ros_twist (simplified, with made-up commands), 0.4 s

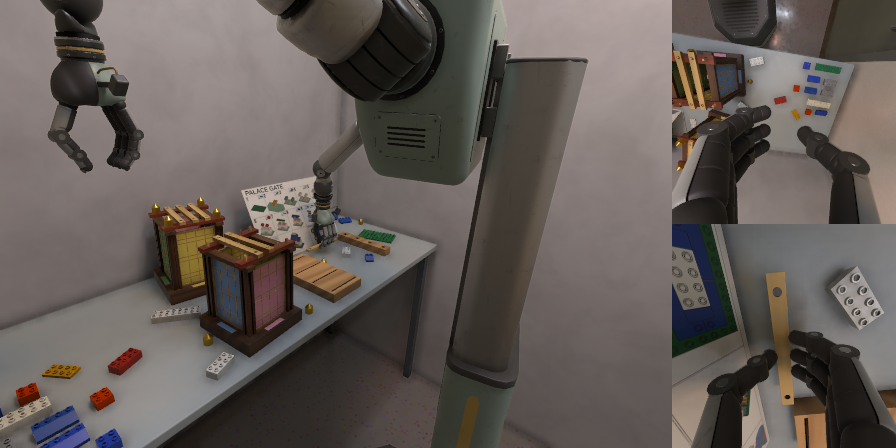R 536 -501 44, -1 0 -100, -97 24 1, 14, tips 0 -17 145, 23 14 147, 0 15 146, -23 15 146. L 500 316 493, 1 -1 -100, 13 99 0, 31, tips 0 25 145, 23 -23 147, 0 -23 147, -23 -24 147. Base. Camera -96 644 604, 42 -84 -34, -89 -46 4

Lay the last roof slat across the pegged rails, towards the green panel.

right_twist: {linear: {x: 0.001, y: 0.002, z: 0.010}, angular: {x: 0.00, y: 0.00, z: 0.00}}
right_gripper: {position: 0.000}
right_thumb: {thumb_x: 0.000, thumb_y: 0.000, thumb_z: 0.000}
right_index: {index_x: 0.000, index_y: 0.000, index_z: 0.000}
right_middle: {middle_x: 0.000, middle_y: 0.000, middle_z: 0.000}
right_ring: {ring_x: 0.000, ring_y: 0.000, ring_z: 0.000}
left_twist: {linear: {x: 0.000, y: 0.000, z: 0.000}, angular: {x: 0.00, y: 0.00, z: 0.00}}
left_gripper: {position: 0.030}
left_thumb: {thumb_x: 0.000, thumb_y: 0.000, thumb_z: 0.000}
left_index: {index_x: 0.000, index_y: 0.000, index_z: 0.000}
left_middle: {middle_x: 0.000, middle_y: 0.000, middle_z: 0.000}
left_ring: {ring_x: 0.000, ring_y: 0.000, ring_z: 0.000}
cmd_vel: {linear: {x: 0.000, y: 0.000}, angular: {z: 0.000}}
